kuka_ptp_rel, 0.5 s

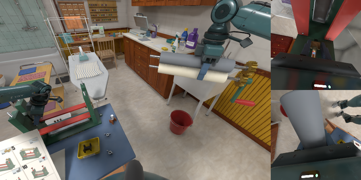R joints 111 47 -93 85 104 -103 -31, 501 -272 407, 0 0 -100, -94 34 0, 48. L joints 91 53 -120 66 -100 82 -47, 472 533 139, -23 43 -87, -89 -45 1, 33. Torso joints 499. Base. Camera 117 -2 625, 78 -1 -62, -1 -100 0

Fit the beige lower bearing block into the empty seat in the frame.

R: GRIP(37.6)
L: PTP_REL {A1 -2.19, A2 -0.98, A3 0.05, A4 -1.70, A5 0.11, A6 -1.82, A7 0.12}
L: GRIP(0.0)
